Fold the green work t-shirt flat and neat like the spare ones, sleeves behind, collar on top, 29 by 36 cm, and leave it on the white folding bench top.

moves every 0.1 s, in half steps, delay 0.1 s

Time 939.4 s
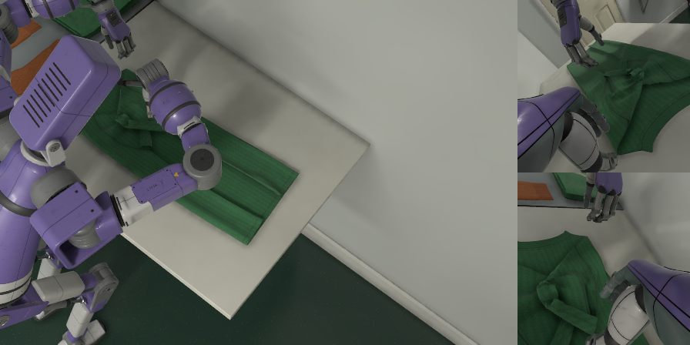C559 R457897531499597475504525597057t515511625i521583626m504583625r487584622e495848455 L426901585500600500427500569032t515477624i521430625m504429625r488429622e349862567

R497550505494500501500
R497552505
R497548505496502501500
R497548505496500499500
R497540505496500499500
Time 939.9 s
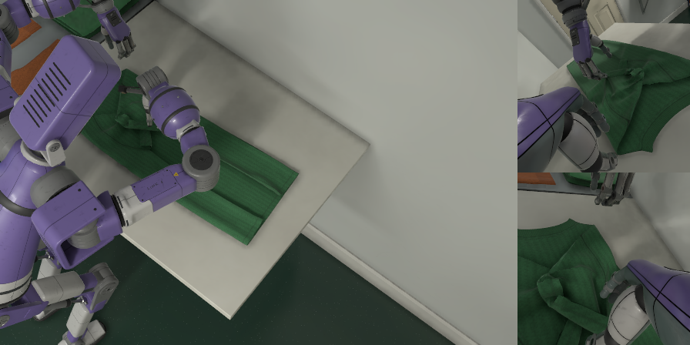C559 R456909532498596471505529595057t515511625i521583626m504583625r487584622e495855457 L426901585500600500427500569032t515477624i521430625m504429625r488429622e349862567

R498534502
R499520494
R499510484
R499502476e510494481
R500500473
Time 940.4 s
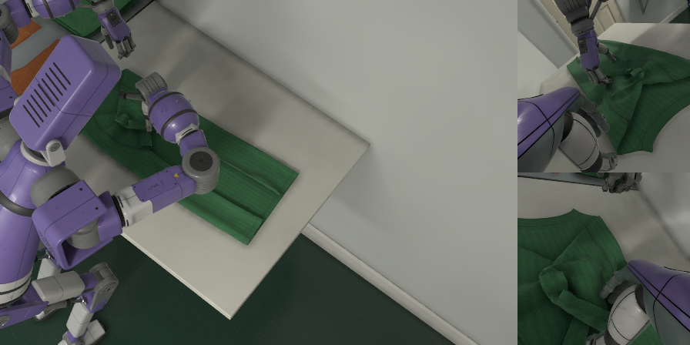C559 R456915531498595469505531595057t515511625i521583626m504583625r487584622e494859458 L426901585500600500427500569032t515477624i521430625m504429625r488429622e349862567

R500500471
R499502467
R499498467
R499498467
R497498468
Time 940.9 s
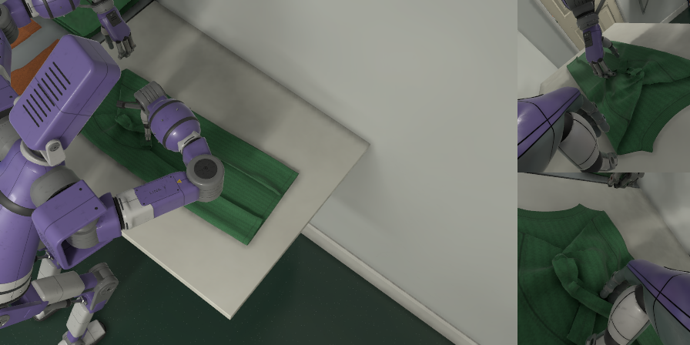C559 R456915523499595470505530595057t515511625i521583626m504583625r487584622e497858452 L426901585500600500427500569032t515477624i521430625m504429625r488429622e349862567

R498500470
R498500472
R498502474
R498504474
R499506478
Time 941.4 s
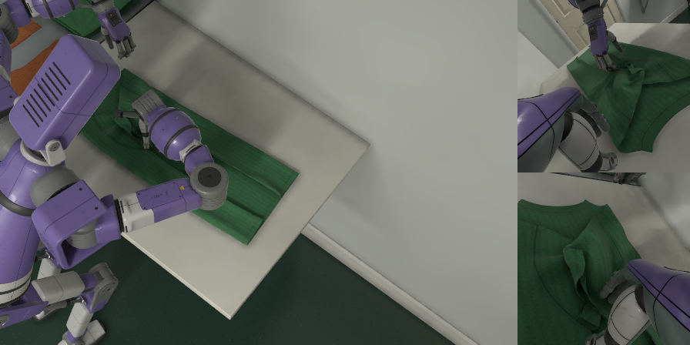C559 R455915515499595470505530595057t515511625i521583626m504583625r487584622e500858447 L426901585500600500427500569032t515477624i521430625m504429625r488429622e349862567

R500506482
R501504487
R500502492
hold
hold
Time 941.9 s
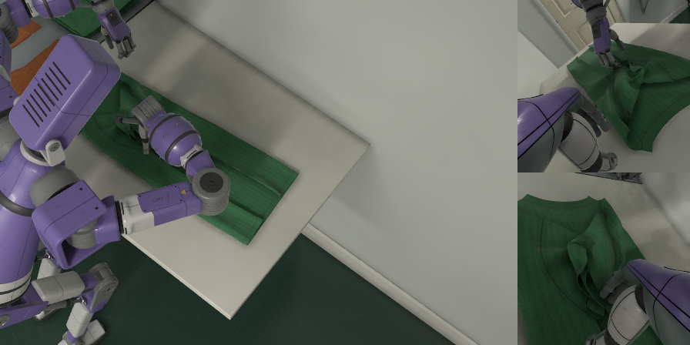C559 R455916512498595469505531595058t515511625i521583626m504583625r487584622e501859443 L426901585500600500427500569032t515477624i521430625m504429625r488429622e349862567

Ri500499500
hold
Rt500501500i500498500m500499500r500499500
R497494503504506499500t500505500r500494500
R492486508508514498500t500501500m500498500r500498500
R486482511512520497500t500502500i500498500r500496500e499484506
R482482512515524495500t500506500i500496500m500497500r500496500
R477484515517528494500t500501500i500499500m500499500r500498500
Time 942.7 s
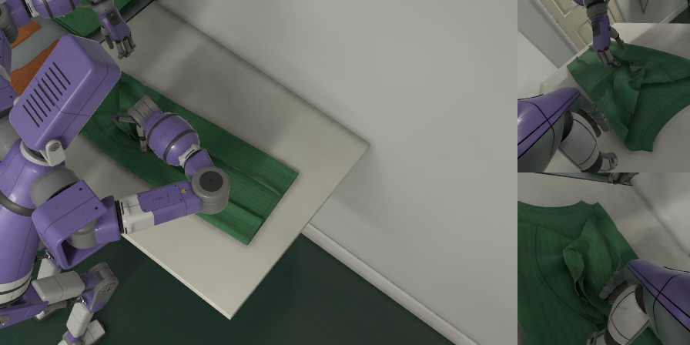C559 R454914513497597474513526596053t515513625i521581626m504581625r487580622e501857444 L426901585500600500427500569032t515477624i521430625m504429625r488429622e349862567

R474486520519530494500t500505500i500497500m500498500r500497500
R468494521519530492500t500499500i500499500m500498500r500502500
R466502522519530492500t500501500i500498500r500501500
R464506524517530494500t500499500m500498500r500501500
R466508524517528494500t500501500i500498500m500498500r500499500
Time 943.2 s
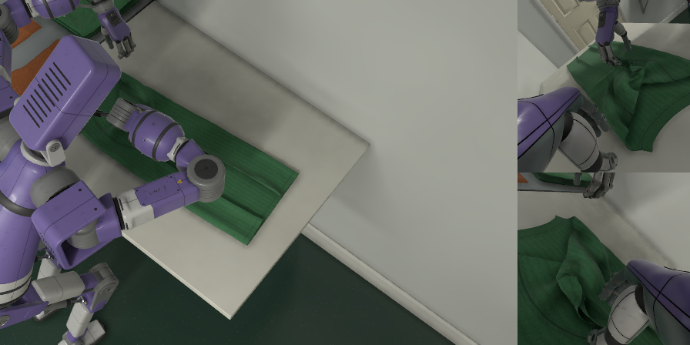C559 R447912519499600491539509592046t515517625i521578626m504578625r487578622e497857453 L426901585500600500427500569032t515477624i521430625m504429625r488429622e349862567

R468512521515524495500t500504500i500497500m500499500
R471514519513518495500t500502500m500498500r500498500
R479518515511512495500t500503500i500498500r500497500
R487522507509504496500t500507498i500495499m500497499r500496500e487508517
R496520501t500502500i500497500m500496500
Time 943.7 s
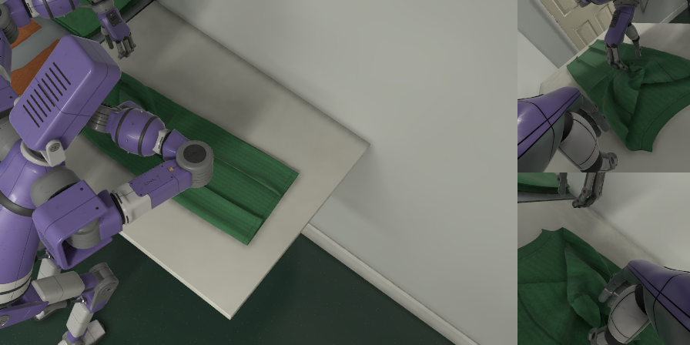C559 R439915524502600504556496583041t515519625i521575626m504576625r487576622e490861464 L426901585500600500427500569032t515477624i521430625m504429625r488429622e349862567

R498516500t500504500i500496500m500498500r500496500
R500512500t500499500i500499500r500498500
R500508500t500501500i500499500m500499500r500496500
R500504500t501508498i500495499m500497499r500495500
R500502500t500499500i499500500m500501500r500499500
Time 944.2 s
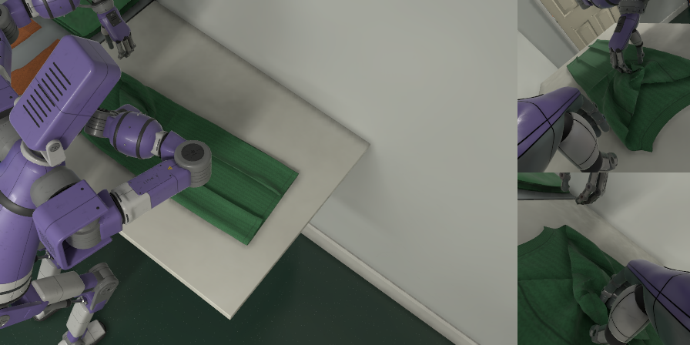C559 R439918525503600506555493583033t515524624i521570625m504573625r487571622e489863465 L426901585500600500427500569032t515477624i521430625m504429625r488429622e349862567

Rt500504500i500497500m500499500r500497500
Rt499498501i500500501r500500499
Rm500496500
Rt500501500i500499500m500500501r500498500
Rt500506499i500495499m500499500r500496501
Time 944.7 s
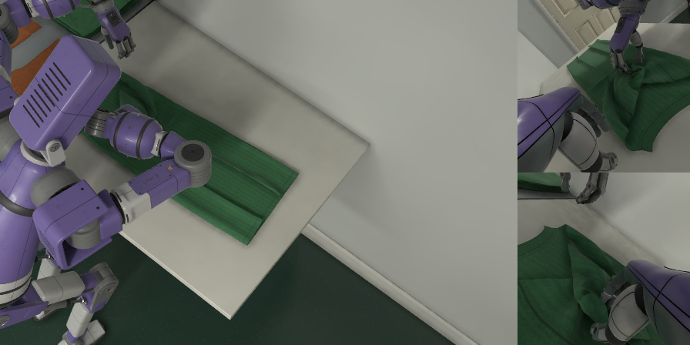C559 R439919525503600506555493583027t515526624i521568626m504569625r487567621e489863465 L426901585500600500427500569032t515477624i521430625m504429625r488429622e349862567

Rt500502500i500498500m500496500r500499500
R500502500i500498500m500499500r500497500
Rt501506499i500496499m500497500r500496500
Rt500499500i500499500m499500500r501500500
Rt500503499i500497499m500498499r500497500
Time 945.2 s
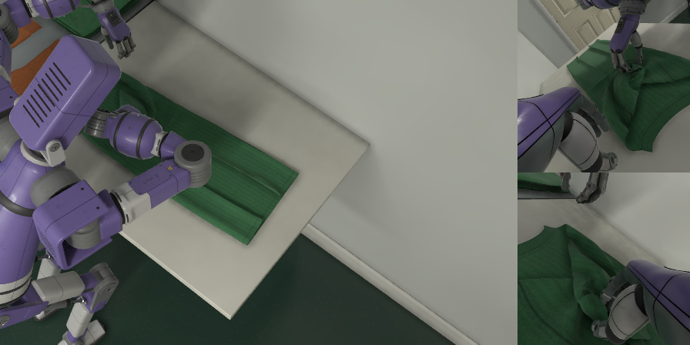C559 R439919525503600506555493583017t516532623i521562625m504567625r487562622e489863465 L426901585500600500427500569032t515477624i521430625m504429625r488429622e349862567

R500500498t501510497i500493498m500496499
Rt502520493i500489496m501494498
Rt502518494i499490497m500494499
Rt501514495i499492498m500495499r500498500
Rt502515493i499489496m500495498
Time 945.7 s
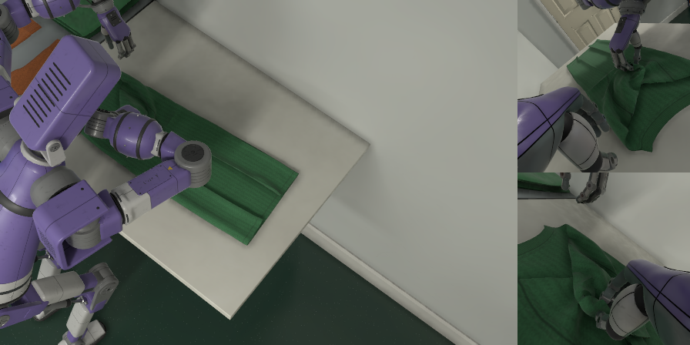C559 R439919524503600506555493583001t516543620i521557623m504560623r487560622e489863465 L426901585500600500427500569032t515477624i521430625m504429625r488429622e349862567

Rt502517492i500487495m500495498r500497500
R498500498t503517492i500485495m500496499r500497500
Rt503517492
Rt503518492i498484494m500497500r500498500
Rt503519491i498483493m500496499r500497500
